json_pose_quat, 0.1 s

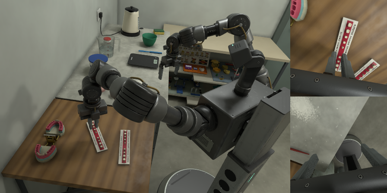R 453 60 121, 0 0 -100, 0 -100 0, 110. L 334 583 75, 2 1 -100, -14 -99 -1, 14. Base. Camera -296 838 774, 61 -51 -61, -58 -81 10
{"right": {"position": [0.453, 0.060, 0.121], "rotation": [0.000, 1.000, 0.000, 0.000], "gripper": 0.110}, "left": {"position": [0.334, 0.583, 0.075], "rotation": [0.004, -0.998, 0.069, -0.012], "gripper": 0.014}, "base": [0.000, 0.000, 0.000]}

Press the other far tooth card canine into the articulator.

{"left": {"position": [0.334, 0.573, 0.064], "rotation": [0.000, -0.996, 0.085, -0.004]}}
